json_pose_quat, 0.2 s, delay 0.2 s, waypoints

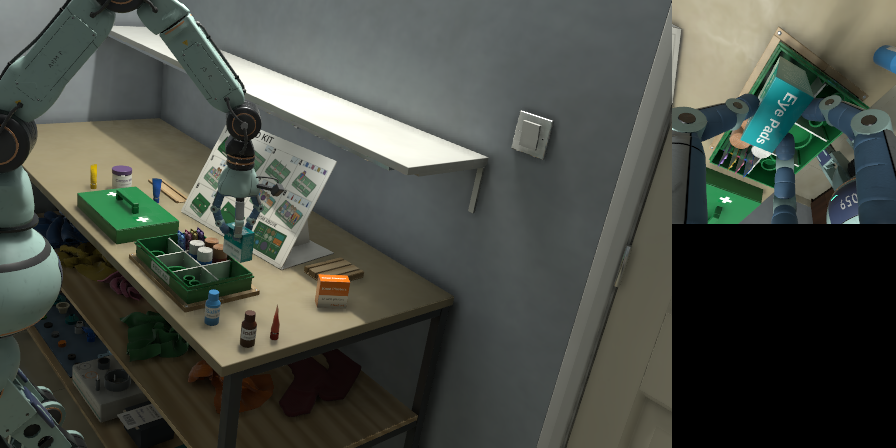R 402 -200 149, 2 0 -100, -100 -6 -2, 36, tips 0 -32 147, 21 13 145, -19 12 146. Base. Camera -406 -1406 779, 63 68 -38, 77 -63 14
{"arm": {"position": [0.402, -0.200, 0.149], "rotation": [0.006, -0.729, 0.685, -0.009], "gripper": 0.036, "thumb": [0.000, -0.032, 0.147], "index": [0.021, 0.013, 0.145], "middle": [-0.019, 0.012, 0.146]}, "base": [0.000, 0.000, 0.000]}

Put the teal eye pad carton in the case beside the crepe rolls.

{"arm": {"position": [0.403, -0.192, 0.130], "rotation": [0.009, -0.701, 0.713, -0.004], "gripper": 0.021, "thumb": [0.000, -0.023, 0.144], "index": [0.021, 0.009, 0.145], "middle": [-0.015, 0.004, 0.143]}}
